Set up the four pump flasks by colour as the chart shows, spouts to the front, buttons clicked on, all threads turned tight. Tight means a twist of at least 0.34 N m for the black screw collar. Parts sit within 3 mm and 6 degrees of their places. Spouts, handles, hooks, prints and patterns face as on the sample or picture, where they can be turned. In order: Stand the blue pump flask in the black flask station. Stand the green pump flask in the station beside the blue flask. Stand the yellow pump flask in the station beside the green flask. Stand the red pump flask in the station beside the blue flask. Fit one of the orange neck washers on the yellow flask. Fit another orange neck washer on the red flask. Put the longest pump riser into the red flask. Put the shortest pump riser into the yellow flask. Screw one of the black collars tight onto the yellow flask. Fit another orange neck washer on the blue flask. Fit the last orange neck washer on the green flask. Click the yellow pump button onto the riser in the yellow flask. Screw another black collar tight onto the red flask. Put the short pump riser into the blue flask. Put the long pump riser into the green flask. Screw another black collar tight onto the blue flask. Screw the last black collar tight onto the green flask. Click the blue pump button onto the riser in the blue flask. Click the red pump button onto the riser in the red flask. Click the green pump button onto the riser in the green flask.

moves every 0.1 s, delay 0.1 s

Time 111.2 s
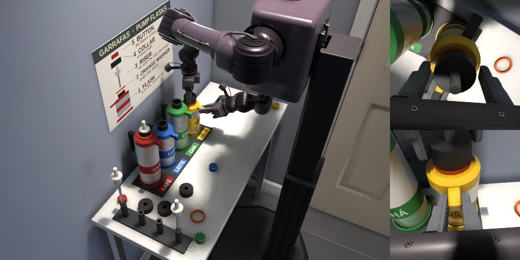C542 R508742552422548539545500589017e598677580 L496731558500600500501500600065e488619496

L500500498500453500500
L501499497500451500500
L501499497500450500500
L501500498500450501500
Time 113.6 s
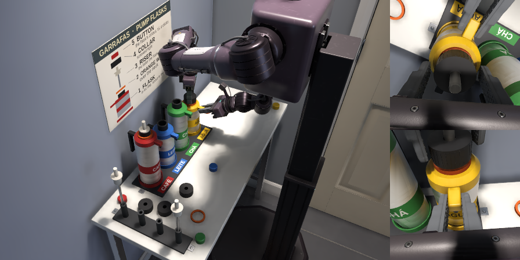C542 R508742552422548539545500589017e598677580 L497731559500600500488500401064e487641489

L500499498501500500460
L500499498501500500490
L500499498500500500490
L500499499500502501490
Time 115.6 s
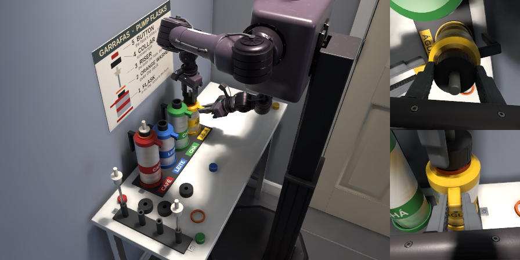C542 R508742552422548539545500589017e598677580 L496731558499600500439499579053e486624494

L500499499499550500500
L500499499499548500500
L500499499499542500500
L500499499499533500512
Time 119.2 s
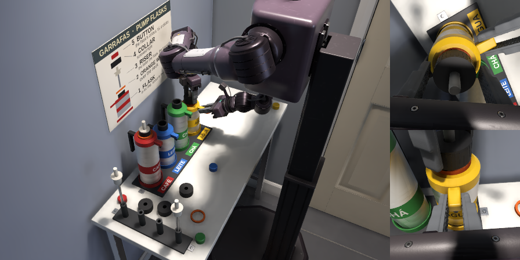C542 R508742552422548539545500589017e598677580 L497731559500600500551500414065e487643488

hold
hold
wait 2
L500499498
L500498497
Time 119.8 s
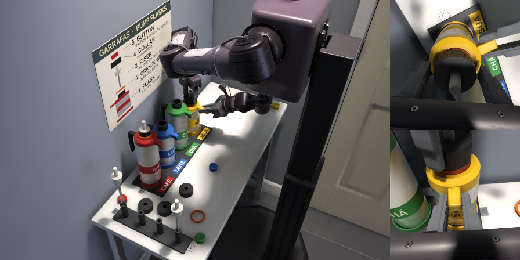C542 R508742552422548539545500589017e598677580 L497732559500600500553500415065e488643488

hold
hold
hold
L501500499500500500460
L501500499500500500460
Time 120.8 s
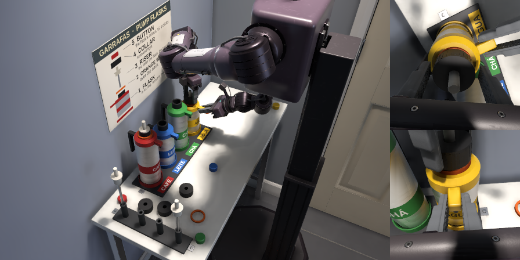C542 R508742552422548539545500589017e598677580 L497731558500600500553500415061e487643488

L501499498500500500460
L501499498500500500490
L500499498500500500490
L501499498500504500490
L501499498500511500500
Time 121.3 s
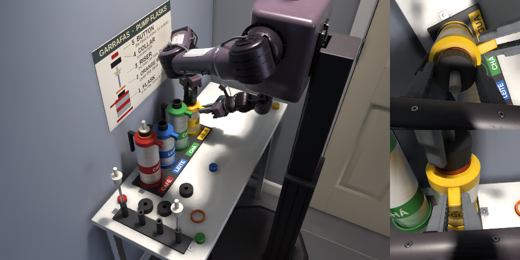C542 R508742552422548539545500589017e598677580 L497731558500600500552500415054e487643488

L501499498500520500500
L501499498500531500500
L501499497500540500500
L501499497500547500500
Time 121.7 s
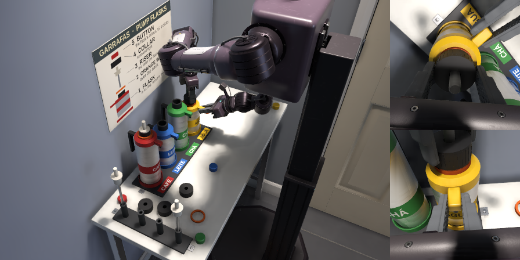C542 R508742552422548539545500589017e598677580 L497731558500600500525500403054e487641489

L500499497500551500500
L500500497500552500500
L500500497500552500500
L500499497500552500500
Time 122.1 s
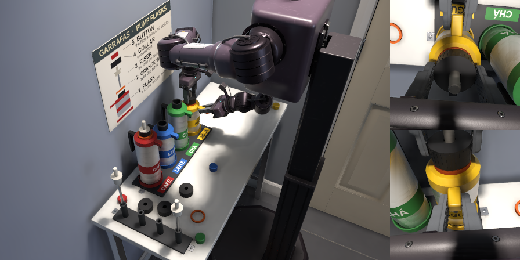C542 R508742552422548539545500590017e598677580 L497731558500600500444500417054e486637490

L500499497500553500500
L499499497500553500500
L499499497500552500500
L499499498500552500500
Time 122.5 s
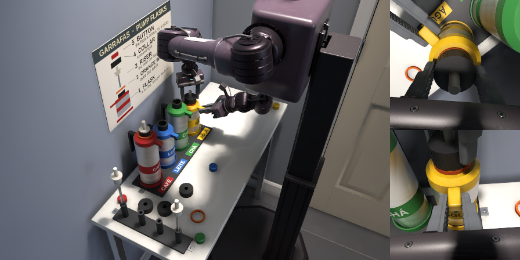C542 R508742552422548539544500590017e598677580 L496732558500600500404500473054e485631492

L499499498500548500500e504482509
L499499498500541500500
L499499498500532500500
L499499498500524500500e501500502
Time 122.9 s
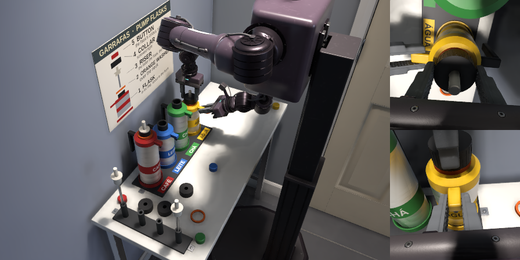C542 R508742552422548539544500590017e598676580 L496732558500600500413500548054e486624494

L499499498500519500500
L499499498500517500500e500503499
L499499498500517500500e500506500
L500500498500517500500
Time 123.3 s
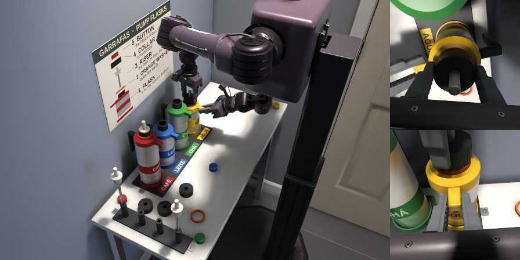C542 R508742552422548539544500590017e598677581 L496732558500600500431500572054e486623494

L499500498500518500500
L499501497500520501500e502499503
L500501498500516501500
L501501498499510500500
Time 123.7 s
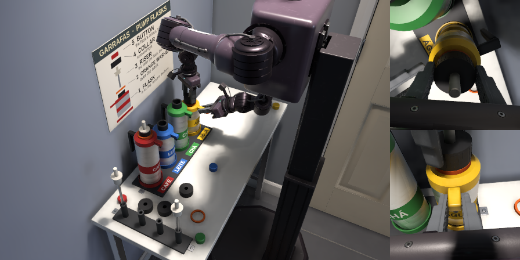C542 R508742552423548541547500588017e598677579 L495732558500600501448500585053e486623494

hold
hold
R501500500501497500533 L501501497500505500516
hold
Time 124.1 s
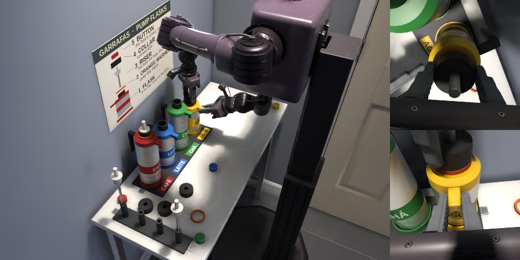C542 R507742552423548541547500588017e598678579 L495732558500600500450500587053e486623495

hold
hold
hold
hold
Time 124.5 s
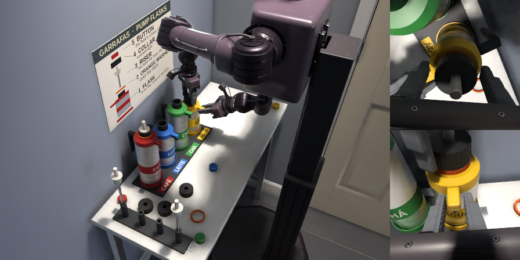C542 R508742553422548540546500589031e598677580 L496732558500600500452500588069e486623495

hold
R500499497500499500500
hold
hold
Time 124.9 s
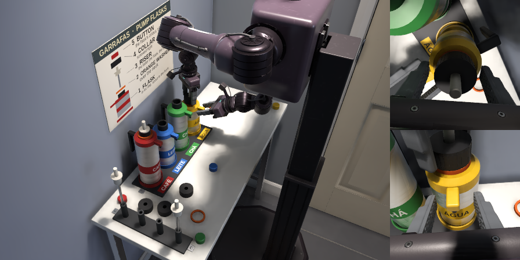C542 R508742553422548539545500589050e598677580 L496732558500600500454500589069e486623495

hold
hold
R508494495e509500498 L501490499
R516490491e518500495 L501479499
R519488489e520500493 L501470497
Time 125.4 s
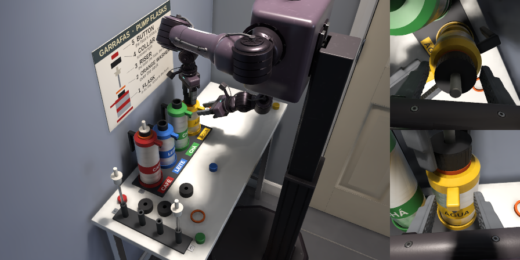C542 R509742552422549539545500590050e600677580 L496731558500600500454500589069e486622494

R517489490e518499494 L502466494
R510493494e511499496 L504470484500498500500e486485486
L507479471500497500500
L509487459500496500500
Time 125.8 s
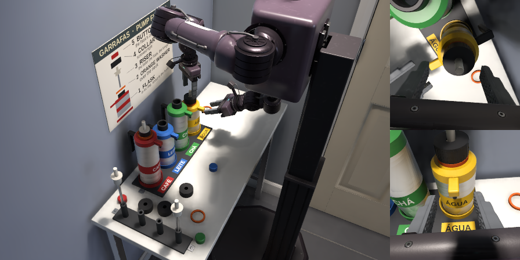C542 R516737549422548539545500590050e607676577 L497717555500600500453500588069e481614490

L509492452500495500500
L509498450500495500500
L509503449499495500500
L508508450499494500500
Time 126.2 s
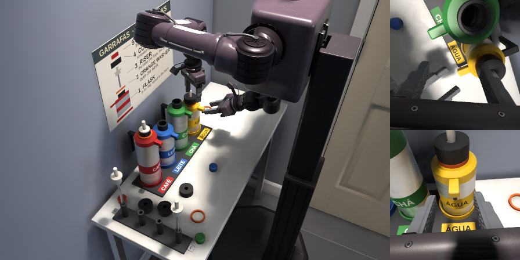C542 R515737549422548539545500589050e607677577 L500714536500600501447499585069e471611476

L506512451500493500500
L503516452500492500500
L501520452499492500500
L500523454500492499500
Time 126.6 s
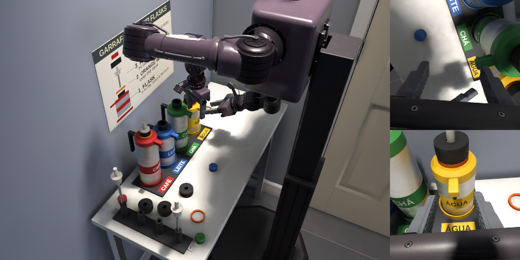C542 R515737549422548539545500589050e607676578 L503719514499600500438499579069e465614461

R501499499 L499526456500492500500
L498528457500492500500
L497529458500492500500
L497529459500492500500e503523456
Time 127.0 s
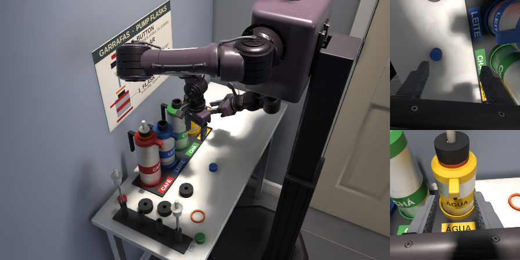C542 R515737548422548539545500589050e607676578 L502729497500600500430500571069e463621446

L498529460500492500500e508530448
L499529458500492500500e513527446
L499528458500493500500e516519449
L501527458500494500500e520515451
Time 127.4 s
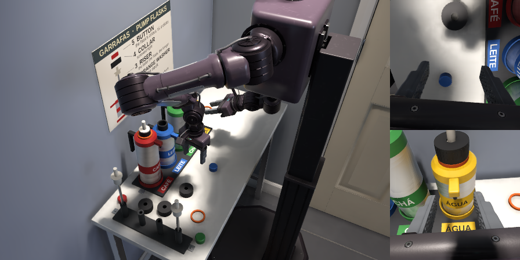C542 R515737548422548539545500589050e607677578 L501744477500600500421500561069e466632425

L503526458500495500500e523513453
L504525457500496500500e523507458
L505524456500496501500
L506523457500496501500
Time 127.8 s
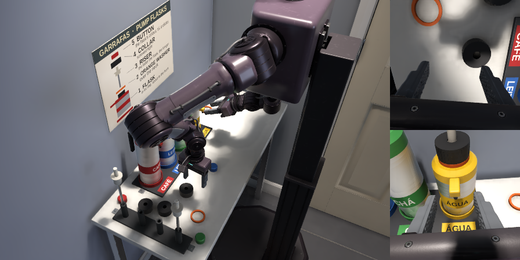C542 R515737548422548539545500589050e607677578 L501756458500600500416500554069e476637404

L505521460501496500500
L504516469501497500500e515500481
L503511478500498500500e512502487
L503506489
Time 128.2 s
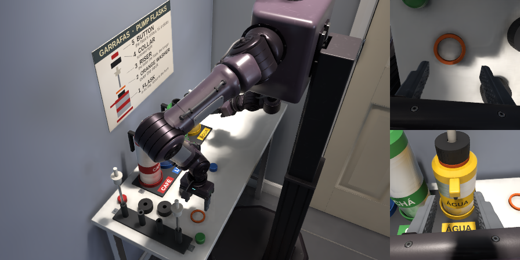C542 R515737548422548539545500589050e607676578 L503765441500600500413500549069e483637394

hold
L501499501
hold
hold
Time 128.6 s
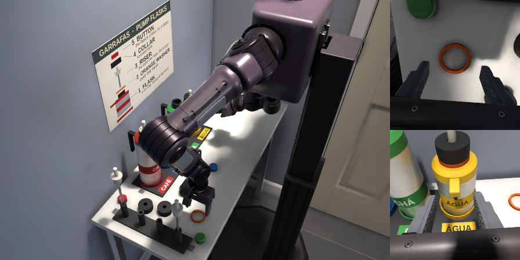C542 R515737548422548539545500589050e607676578 L504767438500600500413500549069e484637393

hold
L502500501
R502500501 L502500502
R502500501
hold
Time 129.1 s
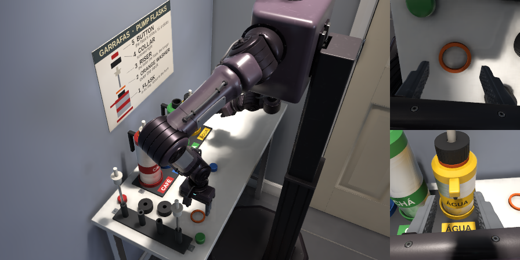C542 R515737548422548539545500589050e607676578 L504767438500600500413500549069e484637393

hold
L501507501
L501514501
L501518501
L501519501
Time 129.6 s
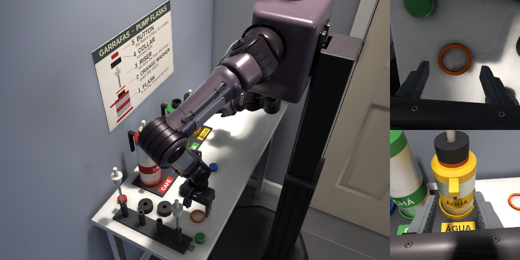C542 R516737548422548539545500589050e607676578 L504770439500600500413500549069e483639395

L501517501
L502512500
L501506500
L501501500
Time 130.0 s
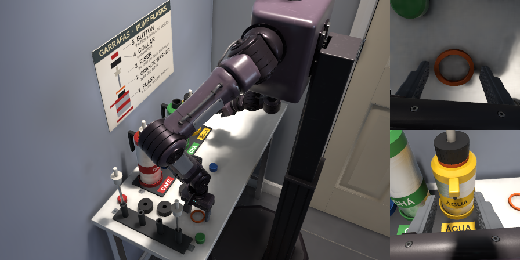C542 R515737548422548539545500589050e607676578 L504777439500600500413500549069e483645399

hold
L501499500500500500479
hold
hold
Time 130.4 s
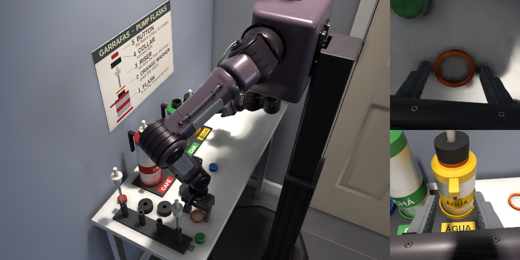C542 R515737548422548539545500589050e607676578 L504778439500600500413500549069e483645400

hold
hold
hold
L501498500500500500493
L501490500
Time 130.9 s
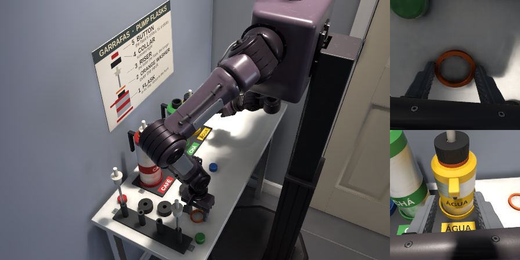C542 R515737548422548539545500589050e607676578 L504778439500600500413500549054e483645400

L501482501500500500504
L498477506
L495474513500501501500
L491472523500503500500
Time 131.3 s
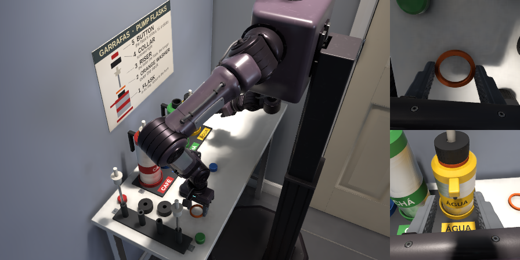C542 R515737548422548539545500589050e607676578 L503770440500600500413500549054e483641396

L487470532500504500500
L486468536499505500500
L487467536499507500500
L488465534500509500500
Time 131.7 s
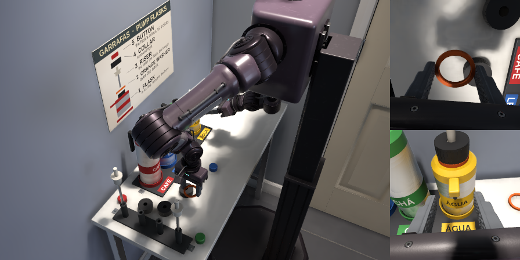C542 R515737548422548539545500589050e607676578 L497756454500600500416500555054e480637398

L490464533500510500500
L490463532500511500500e484490522
L490462531500513500500
L489463531499514500500
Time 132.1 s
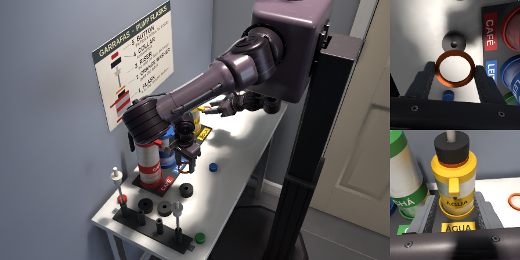C542 R515737548422548539545500589050e607676578 L492740469500600501427500568054e474633405

L487464532499515500500
L485467533500516500500
L483470534500516500500
L479475537500516500500e488485532
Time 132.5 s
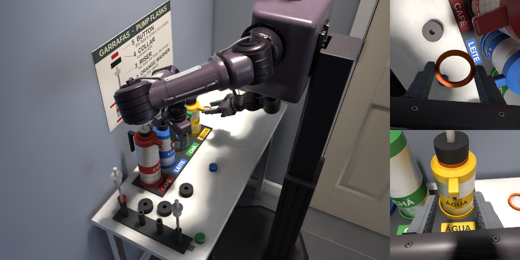C542 R515737549422548539545500589050e607676578 L485725483500600500445500583054e468627416

L477482539500516500500e489481539
L476491540500515501500e491483540
L477498539500514501500
L483501531500510500500
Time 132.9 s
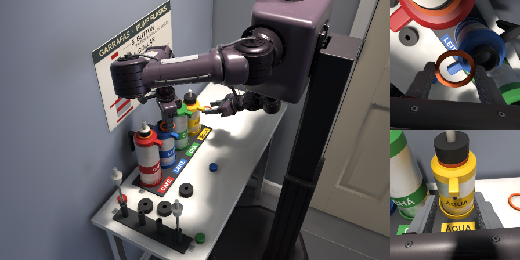C542 R515738549422548539545500589050e608677578 L474719500500600500466500594054e463620432

L489502521501507500500
L495502509
L499500501
hold
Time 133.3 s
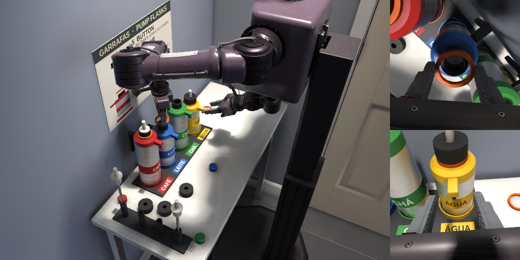C542 R516737549422548539545500589050e608677578 L470719508500600500474500597054e463620441

hold
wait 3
L501500499
hold
hold
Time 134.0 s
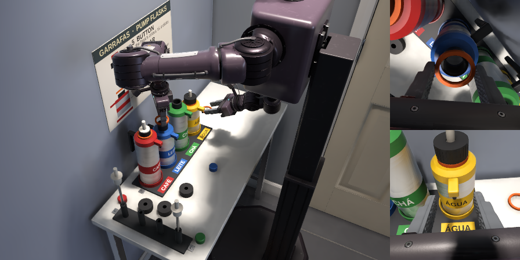C542 R516737549422548539545500589050e608677578 L470720508500600500474500597054e463620441

L500499499
hold
L501502499
L502507499
L502510499
L501510500
